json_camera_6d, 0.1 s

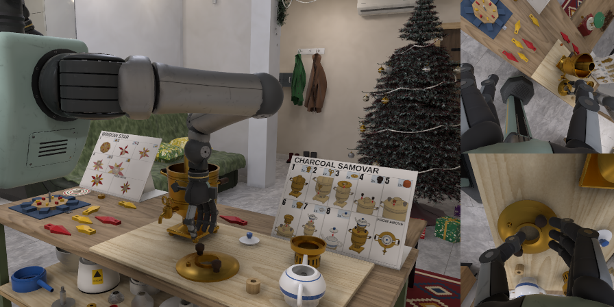R -90 221 1151, 0 99 17, 44 -15 88, 39, tips 0 -29 145, 23 28 147, 0 27 147, -23 27 147. L -561 -235 1238, 28 83 48, 96 -28 -6, 126, tips 0 76 145, 23 -99 132, 0 -74 147, -23 -99 132. Base. Camera 536, 1 -98 -19
{"right": {"position": [-0.090, 0.221, 1.151], "rotation": [-0.896, -0.074, 0.438, 0.444, -0.154, 0.883], "gripper": 0.039, "thumb": [0.000, -0.029, 0.145], "index": [0.023, 0.028, 0.147], "middle": [0.000, 0.027, 0.147], "ring": [-0.023, 0.027, 0.147]}, "left": {"position": [-0.561, -0.235, 1.238], "rotation": [-0.084, -0.481, 0.873, 0.957, -0.283, -0.064], "gripper": 0.126, "thumb": [0.000, 0.076, 0.145], "index": [0.023, -0.099, 0.132], "middle": [0.000, -0.074, 0.147], "ring": [-0.023, -0.099, 0.132]}, "base": [0.000, 0.000, 0.000]}

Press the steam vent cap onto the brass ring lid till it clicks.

{"right": {"position": [-0.090, 0.221, 1.151], "rotation": [-0.896, -0.074, 0.438, 0.444, -0.154, 0.883], "gripper": 0.039, "thumb": [0.000, -0.028, 0.145], "index": [0.023, 0.028, 0.147], "middle": [0.000, 0.027, 0.147], "ring": [-0.023, 0.027, 0.146]}, "left": {"position": [-0.561, -0.235, 1.238], "rotation": [-0.083, -0.482, 0.872, 0.957, -0.283, -0.065], "gripper": 0.126, "thumb": [0.000, 0.076, 0.145], "index": [0.023, -0.103, 0.129], "middle": [0.000, -0.074, 0.147], "ring": [-0.023, -0.103, 0.129]}, "base": [0.000, 0.000, 0.001]}
